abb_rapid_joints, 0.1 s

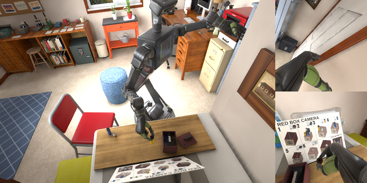R joints -17 19 49 121 22 -67 64, 341 -560 154, 65 11 -75, 16 -99 0, 7, tips 15 32 124, 16 64 125, 6 44 67, -10 40 59, -21 39 54. L joints 98 46 -65 122 -136 86 -20, 538 124 553, 73 -65 -20, -60 -75 26, 96, tips 15 12 123, 21 -106 124, 4 -106 125, -13 -107 122, -28 -104 102. Torso joints 463. Base. Camera 578 -901 939, -48 53 -69, 79 61 -8
T_ROB_R: MoveAbsJ [-17.4,19.0,48.8,121.1,21.9,-67.2,63.8], vmax, fine, tool0;
T_ROB_R: g_MoveTo 7.0;
T_ROB_R: Set_thumb [14.9,32.0,124.2];
T_ROB_R: Set_index [15.9,64.0,125.3];
T_ROB_R: Set_middle [6.0,44.1,66.9];
T_ROB_R: Set_ring [-9.5,40.3,58.9];
T_ROB_R: Set_little [-20.9,39.0,53.7];
T_ROB_L: MoveAbsJ [97.7,46.0,-64.7,121.9,-136.0,86.1,-20.1], vmax, fine, tool0;
T_ROB_L: g_MoveTo 96.0;
T_ROB_L: Set_thumb [15.0,12.0,123.1];
T_ROB_L: Set_index [21.1,-105.6,124.2];
T_ROB_L: Set_middle [4.0,-106.2,125.3];
T_ROB_L: Set_ring [-12.6,-106.9,121.5];
T_ROB_L: Set_little [-28.2,-104.4,102.2];
Set_torso [463.4];
Set_base [0.0,0.0,0.0];

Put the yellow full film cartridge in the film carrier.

T_ROB_R: MoveAbsJ [-13.0,20.7,44.5,127.0,17.4,-76.3,68.5], vmax, fine, tool0;
T_ROB_R: g_MoveTo 0.0;
T_ROB_R: Set_thumb [16.6,45.0,120.2];
T_ROB_R: Set_index [17.2,51.2,121.6];
T_ROB_R: Set_middle [6.0,44.1,64.4];
T_ROB_R: Set_ring [-9.5,41.3,57.4];
T_ROB_R: Set_little [-20.7,39.5,52.7];
T_ROB_L: MoveAbsJ [97.7,46.0,-64.7,121.9,-136.0,86.1,-20.2], vmax, fine, tool0;
Set_base [-0.3,-0.1,0.0];
